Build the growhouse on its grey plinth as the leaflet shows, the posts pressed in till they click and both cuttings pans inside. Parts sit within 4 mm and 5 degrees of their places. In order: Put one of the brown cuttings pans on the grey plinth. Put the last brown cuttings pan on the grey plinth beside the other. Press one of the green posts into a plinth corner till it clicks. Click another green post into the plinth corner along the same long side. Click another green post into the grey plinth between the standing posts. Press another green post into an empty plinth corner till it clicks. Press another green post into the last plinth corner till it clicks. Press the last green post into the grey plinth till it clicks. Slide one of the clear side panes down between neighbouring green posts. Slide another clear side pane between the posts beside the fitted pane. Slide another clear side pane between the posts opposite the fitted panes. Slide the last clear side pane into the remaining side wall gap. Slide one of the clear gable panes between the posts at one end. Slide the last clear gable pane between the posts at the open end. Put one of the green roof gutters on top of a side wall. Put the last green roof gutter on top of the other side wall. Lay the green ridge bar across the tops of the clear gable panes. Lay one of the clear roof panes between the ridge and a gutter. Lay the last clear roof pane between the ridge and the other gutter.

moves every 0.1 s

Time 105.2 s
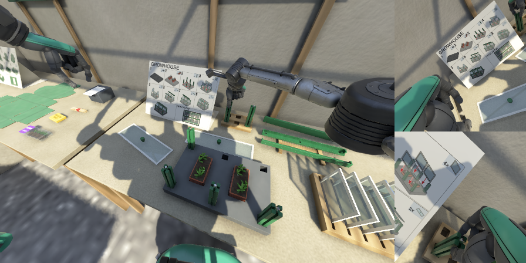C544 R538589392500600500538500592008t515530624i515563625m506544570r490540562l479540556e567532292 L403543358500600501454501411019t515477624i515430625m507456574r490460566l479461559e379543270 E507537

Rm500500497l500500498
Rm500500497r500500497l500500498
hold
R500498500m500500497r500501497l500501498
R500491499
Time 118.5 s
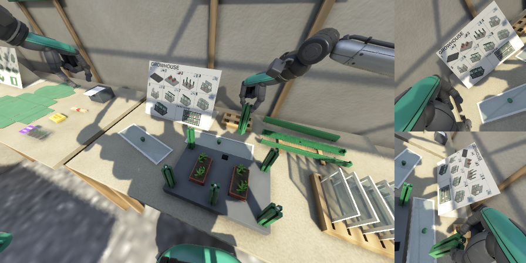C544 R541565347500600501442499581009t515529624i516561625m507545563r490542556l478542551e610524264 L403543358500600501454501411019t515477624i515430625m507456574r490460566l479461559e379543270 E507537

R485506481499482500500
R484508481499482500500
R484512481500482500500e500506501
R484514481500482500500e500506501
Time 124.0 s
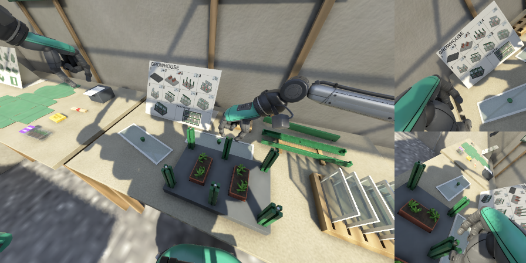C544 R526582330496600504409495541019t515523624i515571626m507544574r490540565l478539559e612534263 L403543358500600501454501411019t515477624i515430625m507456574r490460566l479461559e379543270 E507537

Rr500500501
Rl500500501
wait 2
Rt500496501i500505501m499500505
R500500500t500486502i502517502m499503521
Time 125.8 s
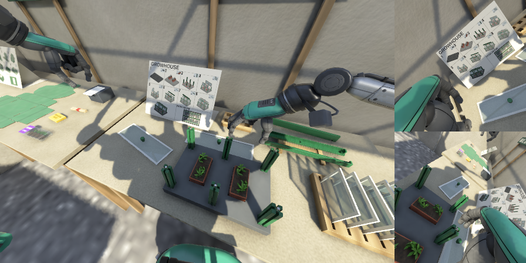C544 R539574322496600504409494541077t515500625i523592626m506592625r490540566l478539560e618532252 L403543358501600501454501411019t515477624i515430625m507456574r490460566l479461559e379543270 E507537

R547486471500498501500t500512500i501489500m500488500e519499451
R548491470500498501500t500511500i500489500m500488500
R549496470499498502500t500512500i500489500m500488500
R550502471499498502500t500511500i500488500m500488500
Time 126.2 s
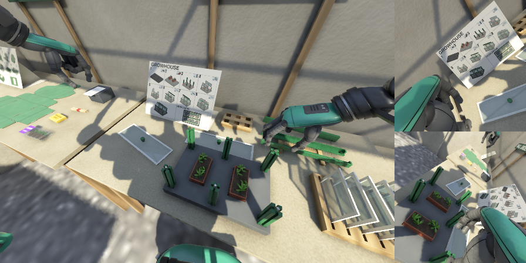C544 R559571309493600505408492539047t515515625i524578626m506576625r490540566l478539560e625533230 L403543358501600501454501411019t515477624i515430625m507456574r490460566l479461559e379543270 E507537

R550507473500498502500t500510500i500488500m500488500
R550511474t500509500i500487500m500488500
R550514476499498501500t500510500i500494500m500495500
R551517477499498501500t500510500i500493500m500495500e497502468
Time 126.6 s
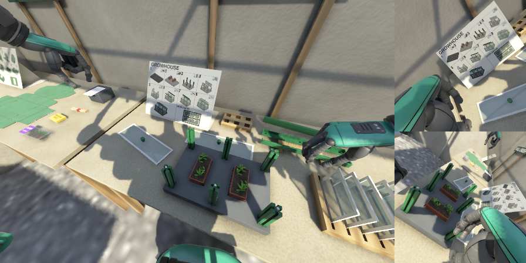C544 R580576298491599505408489537023t515527625i524565626m506564625r490540566l478539560e625533211 L403543358501600501454501411019t515477624i515430625m507456574r490460566l479461559e379543270 E507537

R551518479500498502500t501509497i499493498m500494498r500500499l501500499e495502473
R549519481t500501500i500497500m500498500r500501500l501500500e496503478
R545519482t500503499i500497499m500499499r500501500
R534515487t501517494i499491497m500493497r500500498l500500498
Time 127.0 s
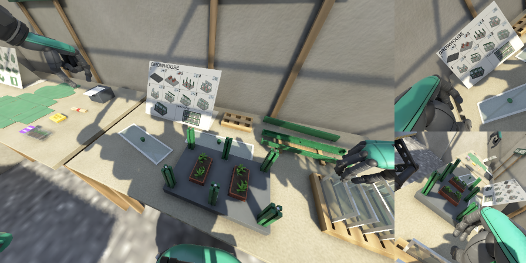C544 R600584290489599505407487536012t515533624i524559625m506561624r490541566l479539560e623534201 L403543358500600501454501411019t515477624i515430625m507456574r490460566l479461559e379543270 E507537

R522512491t500500501i500501500m500500501r500499500l499500500
R511507496t500504499i500499500m500498500l500500499
Rt499491503i501506502m500505502r500500501l500500501
Rm500503501
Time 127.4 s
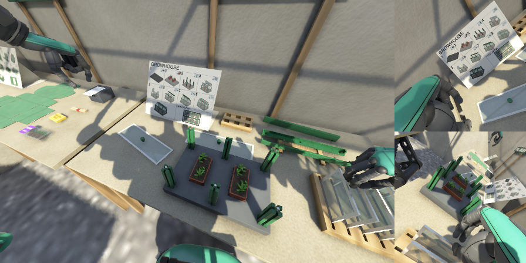C544 R604587288489599505407488535009t515536623i524559625m506560625r490540566l478539559e622534199 L403543358500600501454501411019t515477624i515430625m507456574r490460566l479461559e379543270 E507537

hold
hold
hold
R499507499
R498514499499500500500
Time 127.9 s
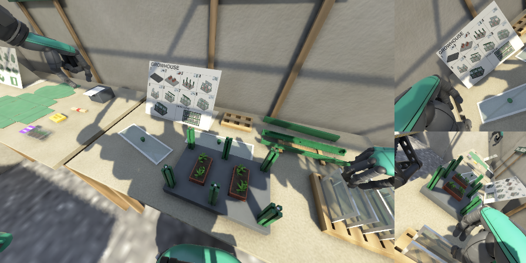C544 R604588288489599505407488535014t515532624i524561625m506561625r490540566l478539559e622534200 L403543358500600501454501411019t515477624i515430625m507456574r490460566l479461559e379543270 E507537

R498518499
R499516500
R500510500
hold
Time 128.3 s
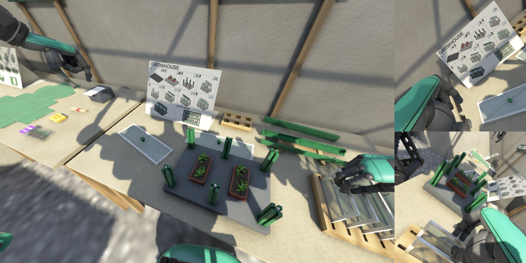C544 R603594288489599504407488536014t515532624i524561625m506561625r490540566l478539559e623534201 L403543358500600501454501411019t515477624i515430625m507456574r490460566l479461559e379543270 E507537

hold
Rt500502500i500497500m500497500
Rt500504500i500495500m500495500
Rt500504500i500495500m500495500
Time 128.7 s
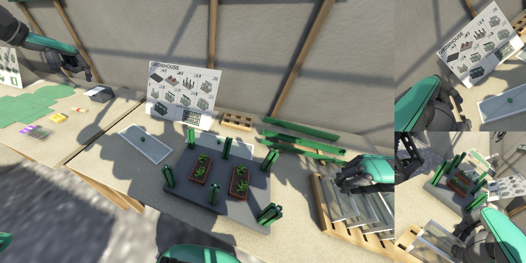C544 R603594288489599504407488536008t515535624i524558626m506558625r490540566l478539559e623534201 L403543358500600501454501411019t515477624i515430625m507456574r490460566l479461559e379543270 E507537

Rt500504500i500494500m500495500
Rt500504500i500494500m500495500
Rt500504500i499495500m500495500
Rt500503499i499498499m500498499
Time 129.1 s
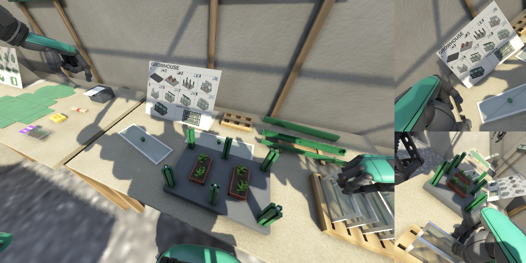C544 R603594288489599504407488536001t515537625i524553626m506553626r490540566l478539559e623534201 L403543358500600501454501411019t515477624i515430625m507456574r490460566l479461559e379543270 E507537

Rt501511496i498495497m500496497r500500498l501500498
Rt502518493i498492496m499493496r500500497
Rt502519492i498491496m499492495r500500497l501501497
Ri498490496m499491496r500500497
Rr500500497l501500498
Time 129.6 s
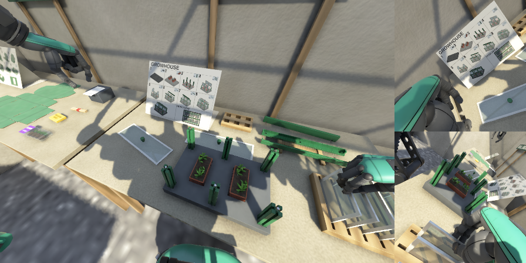C544 R603594288489599504407488536000t515539624i524553625m506553625r490540563l479540556e623534201 L403543358500600501454501411019t515477624i515430625m507456574r490460566l479461559e379543270 E507537

Ri497490496r500500497l500500498
Rt502518493r500500497l500500498
hold
R500498500r500501497l500501498
R500491499
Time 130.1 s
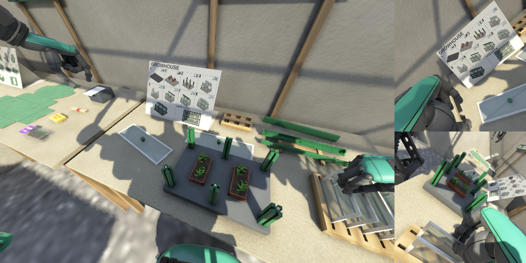C544 R603594288489599504407488536000t515539624i524553625m506552625r490540559l479540553e623534201 L403543358500600501454501411019t515477624i515430625m507456574r490460566l479461559e379543270 E507537

R500483500
R497477502500501500500r500501499l500501498
R492472505500503500500
R482468511500507500500
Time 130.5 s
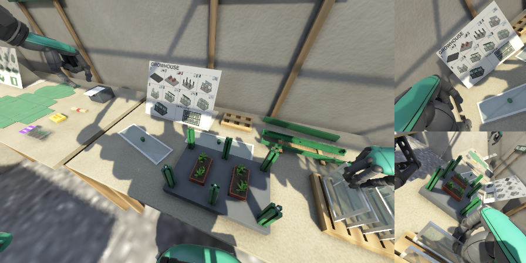C544 R602585289489599504408488537000t515539624i523553625m506552625r490541557l478542551e622533200 L403543358500600501454501411019t515477624i515430625m507456574r490460566l479461559e379543270 E507537

R473465516500512499500r499501499
R468464520500515499500
R467465520501517499500
R468467520501518499500
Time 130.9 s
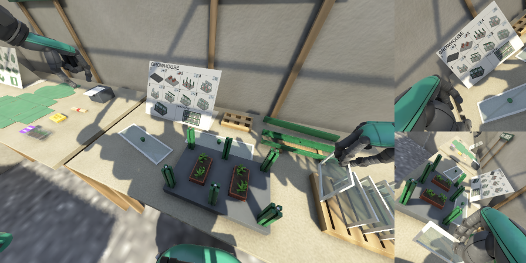C544 R590570297492599506417490555000t515539624i523553625m506553625r490542556l478542551e623532201 L403543358500600501454501411019t515477624i515430625m507456574r490460566l479461559e379543270 E507537

R470468519501518499500
R471469519501518500500
R471471518501518500500
R471473518501518499500
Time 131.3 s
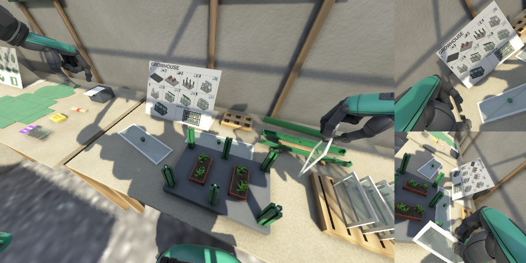C544 R577557306496599509434490575000t515539624i523553625m506553625r490542556l478542551e624532209 L403543358500600501454501411019t515477624i515430625m507456574r490460566l479461559e379543270 E507537

R471474518500518499500
R471477518500518499500
R470480519500518499500
R467484519500518499500e496491548
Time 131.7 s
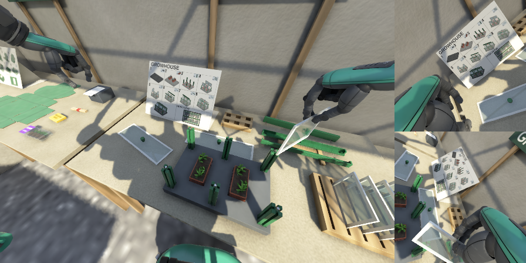C544 R565547314500600510456491589000t515539624i523553625m506553625r490542556l478542551e625530226 L403543358500600501454501411019t515477624i515430625m507456574r490460566l479461559e379543270 E507537

R464488518500518499500e492488550
R462493517501518499500
R461499516500519499500
R461501516500519499500
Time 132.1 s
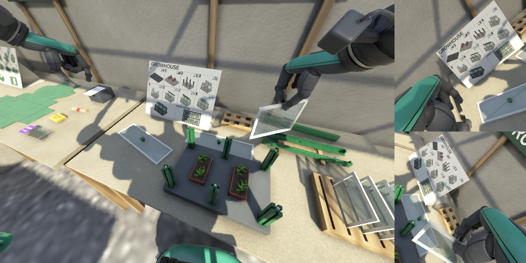C544 R549544322504599509481492598000t515539624i523553625m506553625r490542556l478542551e619525248 L403543358500600501454501411019t515477624i515430625m507456574r490460566l479461559e379543270 E507537

R460504516500518499500
R458506515500518499500e462486551
R456508515500518499500e457486548
R453509516500517499500e450486545
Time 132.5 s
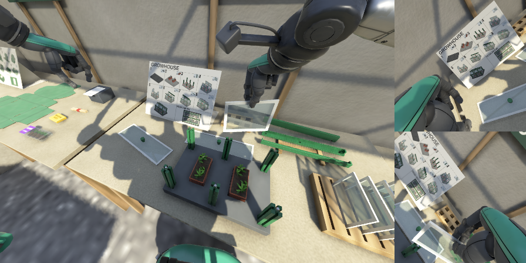C544 R532547329508599507508492599000t515539624i523553625m506553625r490542556l478542551e604520270 L403543358500600501454501411019t515477624i515430625m507456574r490460566l479461559e379543270 E507537

R452511516499517500500e446491541
R453511516500516500500e445492534
R457512514500513499500e449491525
R467510510500509499500e460489515
